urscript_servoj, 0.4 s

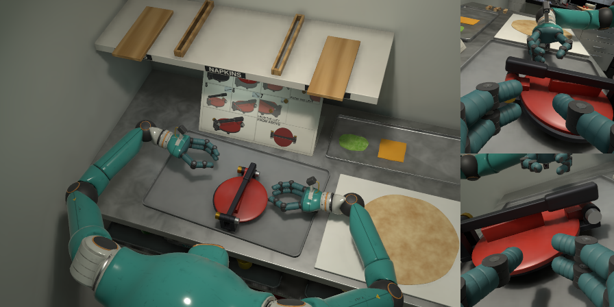R joints 48 47 -39 82 139 -61 17, 487 -65 59, -5 99 -15, 97 1 -24, 25, tips 0 -21 145, 12 20 146, -12 20 147. L joints 53 54 -33 72 140 -75 15, 525 158 106, -4 -97 -24, -99 0 15, 26, tips 0 22 145, 12 -21 146, -12 -22 147. Torso joints 473. Base. Camera -347 -330 1374, 56 27 -78, 35 -93 -7
servoj([0.8357, 0.8246, -0.6753, 1.4299, 2.4330, -1.0640, 0.3043]) # right
rq_move(205) # right
set_thumb([0.000, -0.021, 0.145]) # right
set_index([0.012, 0.020, 0.146]) # right
set_middle([-0.012, 0.020, 0.147]) # right
servoj([0.9295, 0.9394, -0.5823, 1.2557, 2.4355, -1.3087, 0.2646]) # left
rq_move(202) # left
set_thumb([0.000, 0.022, 0.145]) # left
set_index([0.012, -0.021, 0.146]) # left
set_middle([-0.012, -0.022, 0.147]) # left
set_torso([0.473])
set_base([0.000, 0.000, 0.0000])

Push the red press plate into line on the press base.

servoj([0.7212, 0.8964, -0.6528, 1.6155, 2.4327, -0.9944, 0.3141]) # right
rq_move(204) # right
set_index([0.012, 0.021, 0.146]) # right
servoj([0.9151, 0.9799, -0.5589, 1.2926, 2.4562, -1.3209, 0.2841]) # left
rq_move(201) # left
set_middle([-0.012, -0.021, 0.147]) # left
set_base([0.000, 0.000, -0.0001])
